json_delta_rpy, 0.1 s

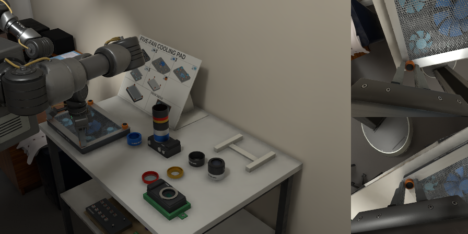R 383 -17 54, 0 0 -100, 47 88 0, 24. L 431 247 54, 0 0 -100, -61 -80 0, 24. Base. Camera -430 -1158 929, 66 56 -50, 63 -77 -3

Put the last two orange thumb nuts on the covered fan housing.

{"right": {"position": {"x": 0.3, "y": -0.2, "z": -0.1}, "rotation": {"roll": 0.0, "pitch": 0.0, "yaw": -12.5}, "grip": 0.00}, "left": {"position": {"x": 1.0, "y": 0.5, "z": 0.0}, "rotation": {"roll": 0.0, "pitch": 0.0, "yaw": -12.1}, "grip": 0.00}}
